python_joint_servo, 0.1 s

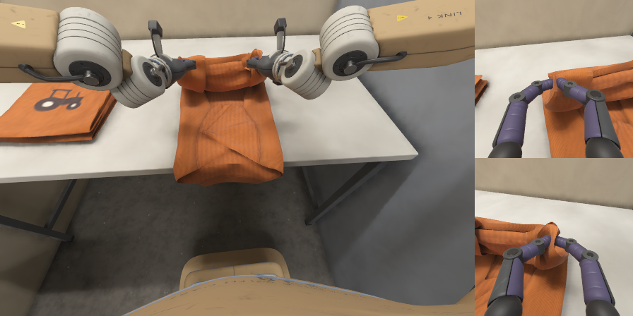R joints 114 24 -112 103 -39 -52 -125, 634 -126 930, 93 15 -32, 16 -99 0, 0, tips 0 -11 144, 0 6 143. L joints 116 17 -113 100 -44 -51 -116, 635 100 933, 94 -14 -32, -15 -99 0, 0, tips 0 11 143, 0 -5 141. Torso joints 327. Base. Head -6 54. Camera 122 -8 1184, 57 -6 -82, -10 -99 0
right.servo_j([1.994, 0.415, -1.956, 1.802, -0.676, -0.908, -2.174])
right.gripper.move(0.000)
right.move_thumb(0.000, -0.011, 0.144)
right.move_index(0.000, 0.006, 0.143)
left.servo_j([2.024, 0.290, -1.972, 1.737, -0.775, -0.896, -2.029])
left.gripper.move(0.000)
left.move_thumb(0.000, 0.011, 0.143)
left.move_index(0.000, -0.005, 0.141)
torso.move(0.327)
base.move(0.000, 0.000, 0.000)
head.move(-0.101, 0.951)

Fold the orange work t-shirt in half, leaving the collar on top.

right.servo_j([1.996, 0.417, -1.953, 1.811, -0.686, -0.913, -2.166])
right.move_thumb(0.000, 0.018, 0.126)
right.move_index(0.000, -0.032, 0.114)
left.servo_j([2.027, 0.292, -1.968, 1.746, -0.785, -0.902, -2.021])
left.move_thumb(0.000, -0.017, 0.126)
left.move_index(0.000, 0.030, 0.116)
base.move(-0.032, 0.001, 0.000)
head.move(-0.101, 0.948)
